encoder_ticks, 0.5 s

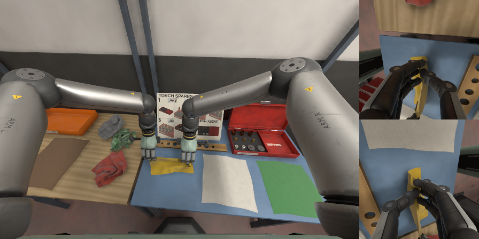R joints 105 11 -125 99 -56 29 1, 424 -41 83, -32 2 -95, -94 7 32, 0, tips 0 -8 144, 23 -3 144, 0 9 147, -23 1 145. L joints 103 25 -122 101 -69 24 -22, 440 151 84, -32 3 -95, 94 -7 -32, 0, tips 0 10 145, 23 4 144, 0 -8 148, -23 0 145. Torso joints 792. Base. Head 0 45. Camera 137 1 671, 70 0 -71, 0 -100 0
3248,2168,622,3173,1415,2376,2058,0,0,-8,144,23,-3,144,0,9,147,-23,1,145,3217,2328,657,3193,1265,2318,1800,0,0,10,145,23,4,144,0,-8,148,-23,0,145,792,0,0,2048,2048,2560

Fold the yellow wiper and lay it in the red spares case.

3202,2129,583,3044,1417,2451,1977,0,0,-2,141,23,-3,144,0,0,144,-23,-1,144,3172,2260,625,3043,1256,2387,1714,0,0,2,141,23,4,144,0,2,144,-23,2,144,792,0,0,2048,2048,2560
